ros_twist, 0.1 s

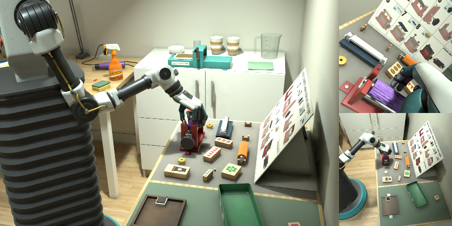R 494 -290 87, 0 0 -100, 77 -64 0, 45, tips 15 16 124, 24 77 125, 6 77 126, -10 40 66, -21 39 60. Base. Camera -113 -1438 728, 37 83 -42, 90 -42 -4

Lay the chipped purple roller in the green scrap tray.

twist: {linear: {x: 0.000, y: 0.000, z: 0.000}, angular: {x: 0.00, y: 0.00, z: 0.00}}
gripper: {position: 0.031}
thumb: {thumb_x: 0.000, thumb_y: 0.060, thumb_z: 0.005}
index: {index_x: 0.000, index_y: -0.060, index_z: 0.000}
middle: {middle_x: 0.000, middle_y: -0.060, middle_z: 0.000}
ring: {ring_x: 0.000, ring_y: 0.000, ring_z: 0.000}
little: {little_x: 0.000, little_y: 0.000, little_z: 0.000}
cmd_vel: {linear: {x: 0.000, y: 0.000}, angular: {z: 0.00}}
